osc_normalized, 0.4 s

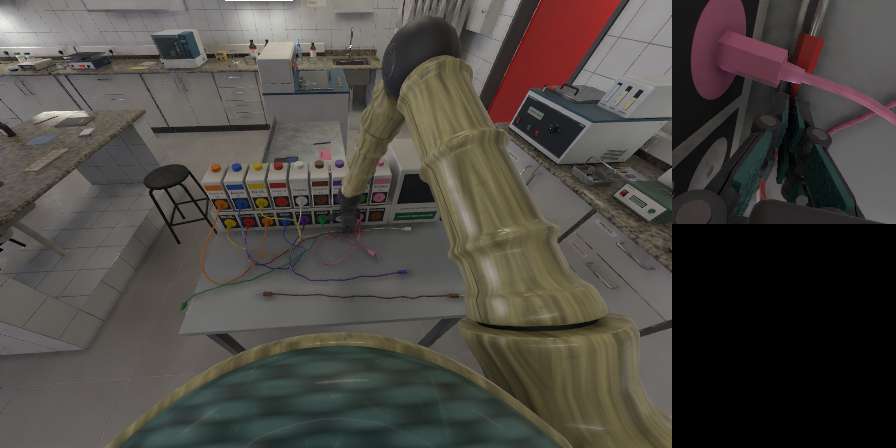R 779 -97 23, 15 0 -99, -99 1 -15, 4. Camera 129 -6 777, 67 -5 -74, -7 -100 0

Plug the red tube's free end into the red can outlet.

[-0.012, 0.275, -0.006, 0.000, 0.000, 0.000, 1.00]
